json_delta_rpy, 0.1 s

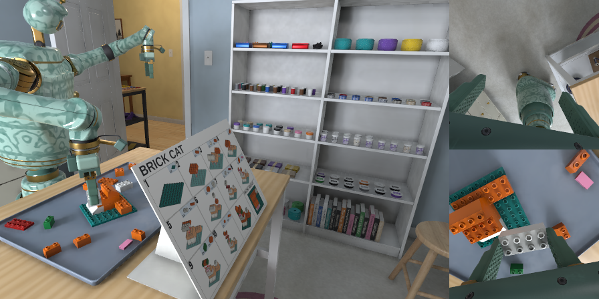R 365 -582 96, 1 -1 -100, 28 -96 1, 62. L 479 352 323, -1 0 -100, 23 -97 0, 110. Base. Camera 568 -1284 462, 20 92 -34, 98 -20 2

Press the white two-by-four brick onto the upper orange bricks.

{"right": {"position": {"x": -2.8, "y": 18.0, "z": -1.9}, "rotation": {"roll": -0.1, "pitch": -0.1, "yaw": 3.1}, "grip": 0.48}}
